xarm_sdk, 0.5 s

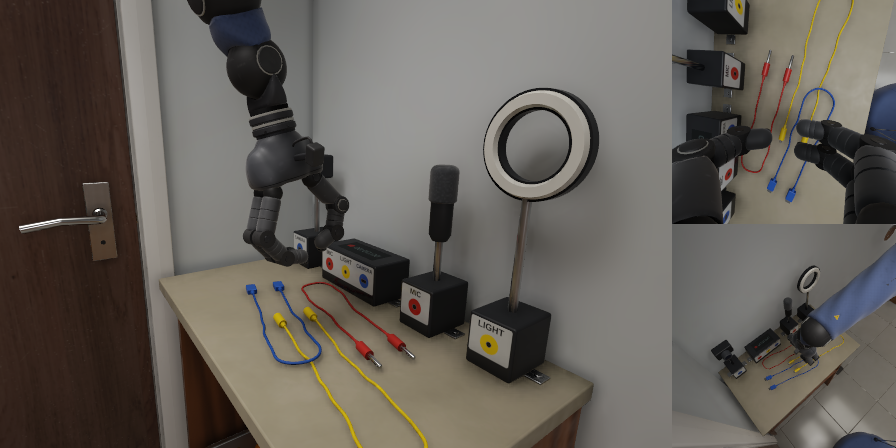R 756 9 126, 23 -13 -96, -97 -7 -22, 26, tips 0 -25 159, 15 24 160, -15 24 160. Base. Camera 478 -466 304, 55 80 -23, 83 -56 2
arm.set_servo_cartesian([755.5, 9.3, 125.7, -167.2, -8.3, -87.5])
arm.set_gripper_position(147)
arm.move_thumb(0.0, -25.3, 158.7)
arm.move_index(15.2, 23.6, 160.3)
arm.move_middle(-15.2, 23.6, 160.3)
base.move(0.0, 0.0, 0.0)

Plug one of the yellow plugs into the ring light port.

arm.set_servo_cartesian([767.2, 21.4, 96.8, -173.4, -0.3, -91.7])
arm.set_gripper_position(145)
arm.move_thumb(0.0, -25.1, 158.7)
arm.move_index(15.2, 23.5, 160.4)
arm.move_middle(-15.2, 23.5, 160.4)
base.move(0.0, 0.1, 0.0)
